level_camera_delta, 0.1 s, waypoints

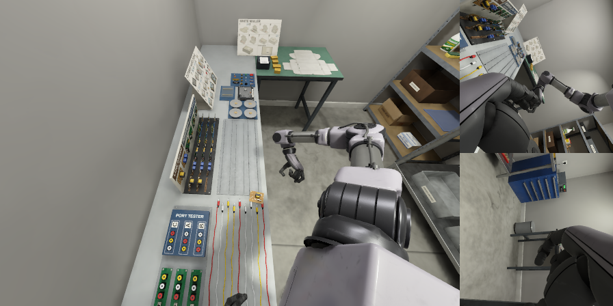R 305 745 315, -36 72 -60, 77 -14 -62, 32, tips 16 14 110, 24 78 111, 5 44 74, -11 40 66, -27 38 59. L 51 570 -166, 92 -22 32, 28 -19 -94, 96, tips 15 12 123, 26 -105 124, 5 -106 125, -16 -106 122, -40 -102 103. Base. Head -57 57. Camera 805, 0 84 54, 100 0 0

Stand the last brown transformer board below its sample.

R500500501501500500501t499500500i500500500m500500500r500500499l500500500 L500499500t500500500 B496512529 E502500
